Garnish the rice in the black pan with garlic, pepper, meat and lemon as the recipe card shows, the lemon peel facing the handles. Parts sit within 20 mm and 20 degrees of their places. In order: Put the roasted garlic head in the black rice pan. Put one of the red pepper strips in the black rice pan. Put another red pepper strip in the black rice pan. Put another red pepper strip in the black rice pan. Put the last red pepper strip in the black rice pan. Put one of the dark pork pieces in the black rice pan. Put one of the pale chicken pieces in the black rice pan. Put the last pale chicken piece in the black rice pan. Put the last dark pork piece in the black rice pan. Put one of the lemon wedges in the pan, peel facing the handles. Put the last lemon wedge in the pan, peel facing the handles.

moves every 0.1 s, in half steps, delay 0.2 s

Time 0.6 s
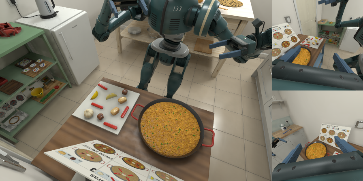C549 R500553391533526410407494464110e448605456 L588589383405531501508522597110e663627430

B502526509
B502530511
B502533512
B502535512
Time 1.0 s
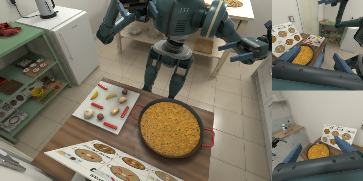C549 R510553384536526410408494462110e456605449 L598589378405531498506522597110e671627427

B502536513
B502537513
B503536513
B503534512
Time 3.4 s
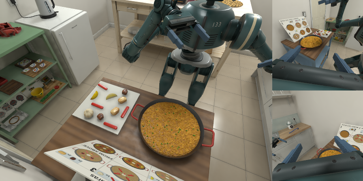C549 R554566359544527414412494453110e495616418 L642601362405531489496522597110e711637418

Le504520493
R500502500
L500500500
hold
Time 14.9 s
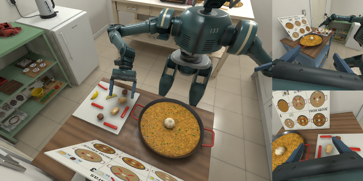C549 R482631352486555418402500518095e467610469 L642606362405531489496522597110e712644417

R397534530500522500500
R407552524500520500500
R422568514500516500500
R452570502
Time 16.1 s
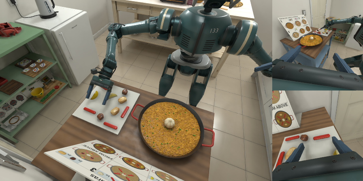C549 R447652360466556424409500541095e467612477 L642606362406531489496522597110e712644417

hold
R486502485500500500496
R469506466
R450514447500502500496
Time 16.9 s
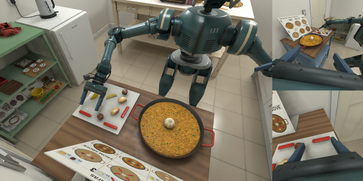C549 R438654350466556424409500541087e468615466 L642606362406531489496522597110e712644417

R494518494500500500496
R498514499
R501508498500500500496
hold
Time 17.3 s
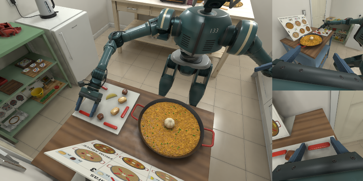C549 R433659345466556425409500542083e469617459 L642606362406531489496522597110e712644417

R500500500500500500496
hold
hold
R500500500500500500496
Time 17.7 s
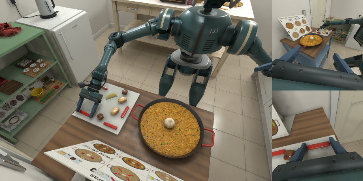C549 R433660345466556425409500542077e470618459 L642606362406531489496522597110e712644417

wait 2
R500486500500500500496
R500462500
R505444499
R514442496
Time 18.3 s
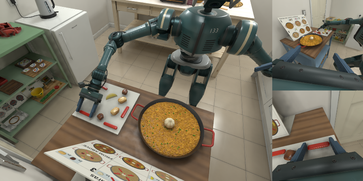C549 R433659345466556425409500542075e470618459 L642606362406531489496522597110e712644417

R512456495500500500496
R506480497
R503496499
hold
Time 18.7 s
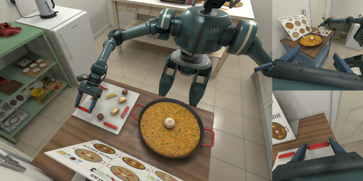C549 R435648344466556425409500542074e469614460 L642606362405531489496522597110e712644417

hold
R518490497500496500500e498490503
R543482490500490500500
R573482483500482500500
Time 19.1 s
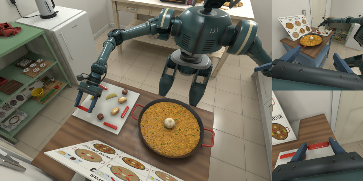C549 R436647344466556425409500541074e469614460 L642606362406531489496522597110e712644417

R594490474500474500500
R605496471500472500500
R608498471500472500500
R608500471500472500500
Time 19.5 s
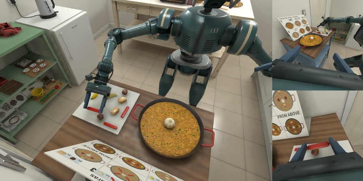C549 R453644340478556420404500527074e468613460 L642606362406531489496522597110e712644417

R608500471499472497500e505500475
R607502472499472497500e506498474
R605502471500470500500
R605506471500472500500
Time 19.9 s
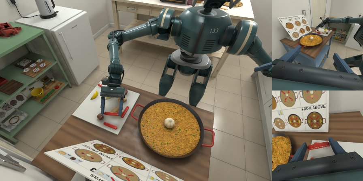C549 R476644334495556417400501507074e470614455 L642606362406531489496522597110e712644417

R606508470500472500500
R605510471500472500500
R604512473500472500500
R602518472500474500500e524510451
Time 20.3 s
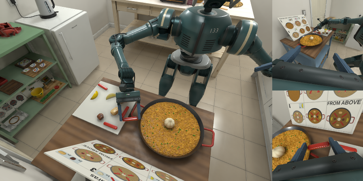C549 R499645328512556418401501486074e472615447 L642606362406531489496522597110e712644417

R596524471498476499500e527510451
R575530475498480499500
R550534483500486500500
R527530490
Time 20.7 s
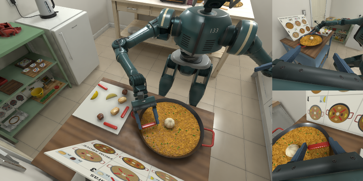C549 R520649322528556422406501467074e477618437 L642606362406531489496522597110e712644417

R510522494
R501514498
R498508499500500500512
hold
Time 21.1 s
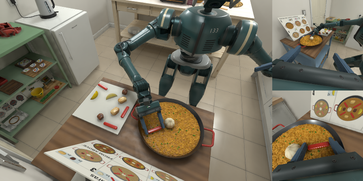C549 R525655320531556423407501463074e481621433 L642606362406531489496522597110e712644417

hold
hold
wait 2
R491482504502504501500
R478464510504508500500
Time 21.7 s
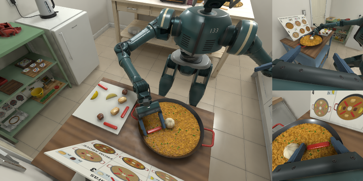C549 R525656320531556423407501463086e481621433 L642606362406531489496522597110e712644417

R452464514510518503500
R434476514514526504500
R425484514517530503500
R422492514517530503500
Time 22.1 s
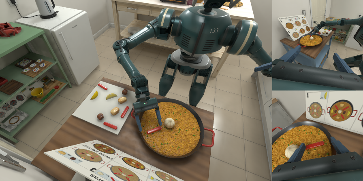C549 R518650322523560423404501472086e479618434 L642606362405531489496522597110e712644417

R423496513517530503500
R422498514520532502500e495474501
R426500515519530500500
R425502514519530500500
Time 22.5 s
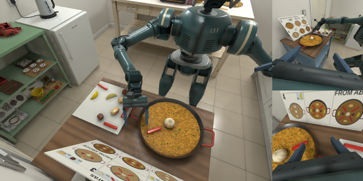C549 R501648325505570428400501495086e477614436 L642606362406531489496522597110e712644417

R425504514517530498500
R427504513517530498500
R426508515518532497500
R432512513516530496500
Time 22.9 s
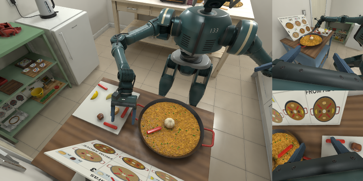C549 R485648328490579439402501517086e477610435 L642606362406531489496522597110e712644417

R446518510512522495500
R460522504508516498500
R478516501
R494504499502502501500
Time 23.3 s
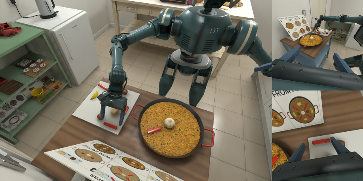C549 R472651330482585451407501536086e478608433 L642606362406531489496522597110e712644417

hold
hold
R500518493
R498536487
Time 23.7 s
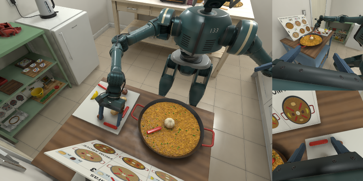C549 R470653330481586452408500538086e479609431 L642606362406531489496522597110e712644417

R499538490
R499526495500500500496
R498516499
R500506500
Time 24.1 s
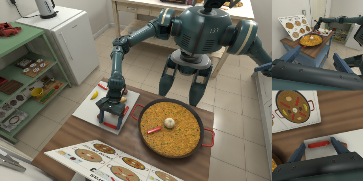C549 R470659328481586452408500538086e480611430 L642606362406531489496522597110e712644417

R500500500500500500496
R500500500
R500500500500500500496
hold
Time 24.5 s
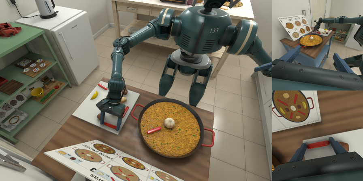C549 R470660328481586453408500538078e481612429 L642606362406531489496522597110e712644417

R500496500500500500496
R500474500
R503450499500500500496
R510442503
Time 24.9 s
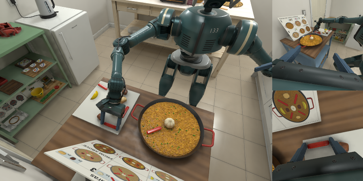C549 R470660328481586453408500538076e481612429 L642606362406531489496522597110e712644417

R516448505
R512468503500500500496
R504488500
hold
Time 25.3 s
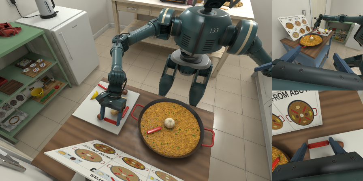C549 R472648329481586453407500538074e480607430 L642606362405531489496522597110e712644417

hold
hold
hold
R500502500
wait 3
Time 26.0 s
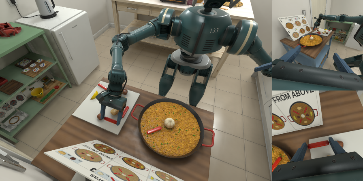C549 R472648329481586453407500538074e480607430 L642606362406531489496522597110e712644417

R517484507500506500500
R538470515500512500500
R565470524500522500500
R588482528500532500500
